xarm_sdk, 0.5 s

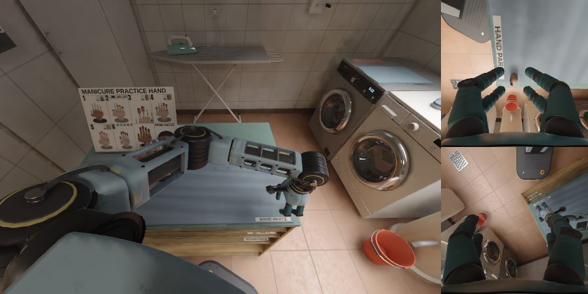R 333 -242 456, 0 0 -100, 0 100 0, 112, tips 19 -66 131, 19 66 131, -19 66 131, -19 -66 131. L 427 -57 72, 0 0 -100, 87 49 0, 32, tips 19 24 131, 19 -24 131, -19 -24 131, -19 24 131. Base. Head 29 49. Camera 122 36 632, 58 32 -75, 48 -88 0
right.set_servo_cartesian([333.5, -242.3, 455.6, 179.9, -0.1, 180.0])
right.set_gripper_position(850)
right.move_thumb(18.6, -65.9, 131.1)
right.move_index(18.6, 65.7, 131.2)
right.move_middle(-18.6, 65.7, 131.2)
right.move_ring(-18.6, -65.7, 131.2)
left.set_servo_cartesian([426.9, -56.7, 71.8, 179.9, 0.3, 119.7])
left.set_gripper_position(243)
left.move_thumb(18.6, 24.2, 131.3)
left.move_index(18.6, -23.9, 131.3)
left.move_middle(-18.6, -23.9, 130.9)
left.move_ring(-18.6, 23.8, 131.2)
base.move(0.0, 0.0, 0.0)
head.move(28.6, 48.8)

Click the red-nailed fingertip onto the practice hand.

right.set_servo_cartesian([333.4, -242.0, 455.6, 179.9, -0.1, 180.0])
left.set_servo_cartesian([425.7, -56.0, 48.4, 180.0, 0.2, 119.6])
left.set_gripper_position(244)
left.move_thumb(18.6, 24.1, 131.3)
left.move_index(18.6, -23.7, 131.3)
left.move_middle(-18.6, -23.6, 131.0)
left.move_ring(-18.6, 24.1, 131.2)
base.move(-0.1, 0.0, 0.0)
